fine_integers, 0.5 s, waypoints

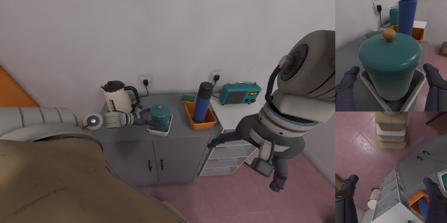R 284 9 313, 0 0 -100, 0 100 0, 126, tips 0 -74 146, 0 74 147. L 388 416 110, 87 -24 -43, -27 -96 0, 126, tips 0 73 147, 0 -72 147. Camera 76 58 604, 54 48 -69, 66 -75 0
28395,910,31274,4,-31393,20,12610,0,-7437,14613,0,7361,14675,38809,41593,10963,25140,-3530,15952,12610,0,7294,14650,0,-7239,14691

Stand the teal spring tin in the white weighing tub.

28396,901,31277,3,-31408,9,12610,0,-7436,14613,0,7360,14675,31851,43463,12963,25131,-3544,16008,12610,0,7342,14631,0,-7206,14686
